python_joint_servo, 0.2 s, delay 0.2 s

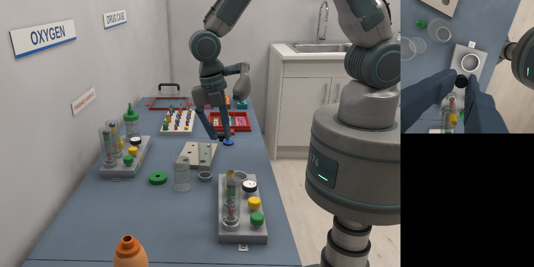R joints 5 28 115 3 49 -80, 459 -31 186, -21 5 -98, -93 30 22, 19. Torso joints 239. Base. Camera 722 763 549, -22 -89 -40, -97 24 -2
arm.servo_j([0.091, 0.483, 2.015, 0.045, 0.856, -1.388])
arm.gripper.move(0.019)
torso.move(0.239)
base.move(0.000, 0.000, 0.000)

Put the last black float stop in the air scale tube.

arm.servo_j([-0.123, 0.511, 1.962, 0.087, 0.876, -1.303])
arm.gripper.move(0.016)
